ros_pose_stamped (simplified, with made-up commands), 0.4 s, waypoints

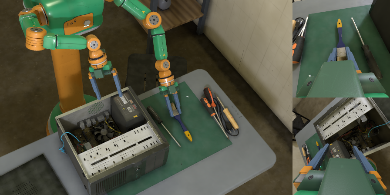R 463 -30 280, 50 4 -86, -53 -78 -34, 80. L 532 272 25, 72 -7 -69, -9 -100 1, 29. Camera 1364 -487 1690, -47 33 -81, 51 86 6
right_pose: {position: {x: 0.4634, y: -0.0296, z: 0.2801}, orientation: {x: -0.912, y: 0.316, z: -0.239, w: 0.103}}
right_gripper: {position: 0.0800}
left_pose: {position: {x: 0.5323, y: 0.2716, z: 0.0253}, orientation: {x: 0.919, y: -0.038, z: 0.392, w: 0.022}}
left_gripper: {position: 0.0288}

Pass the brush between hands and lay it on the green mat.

right_pose: {position: {x: 0.4630, y: -0.0296, z: 0.2802}, orientation: {x: -0.912, y: 0.316, z: -0.239, w: 0.103}}
left_pose: {position: {x: 0.5324, y: 0.2712, z: 0.0146}, orientation: {x: 0.919, y: -0.039, z: 0.393, w: 0.022}}
left_gripper: {position: 0.0188}
